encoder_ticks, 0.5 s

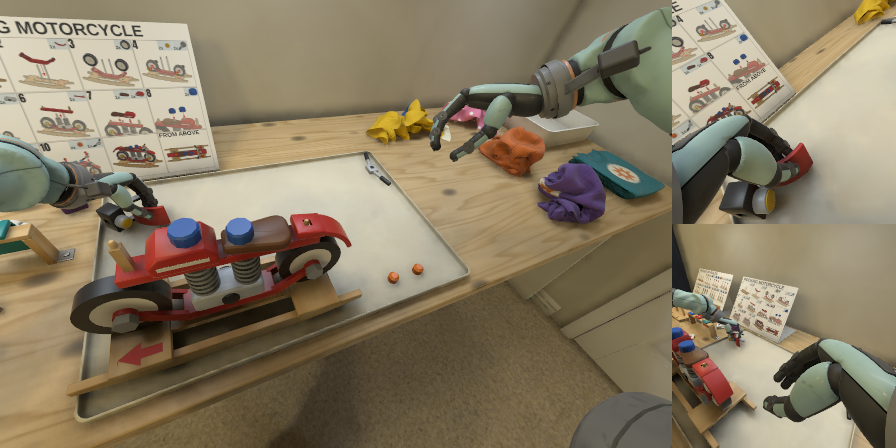R joints 140 120 -109 108 159 -72 28, 468 -337 266, -16 62 -77, 97 26 0, 19, tips 13 24 105, 17 55 105, 4 55 105. L joints 101 52 -87 76 104 -41 46, 691 80 42, -11 -33 -94, -95 31 1, 3, tips 13 -36 104, 18 -52 105, 4 -52 105. Torso joints 114. Base. Head -25 31. Camera 238 -40 451, 58 -37 -73, -41 -90 13
3644,3409,809,3278,3859,1229,2369,19,13,24,105,17,55,105,4,55,105,3198,2635,1054,2915,3233,1587,2576,3,13,-36,104,18,-52,105,4,-52,105,114,0,0,2048,1760,2399

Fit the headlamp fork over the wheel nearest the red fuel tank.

3644,3409,809,3279,3859,1229,2369,36,13,13,105,17,66,105,3,66,105,3204,2637,1057,2916,3239,1578,2578,0,14,-44,101,17,-48,104,4,-49,104,114,0,0,2048,1760,2399
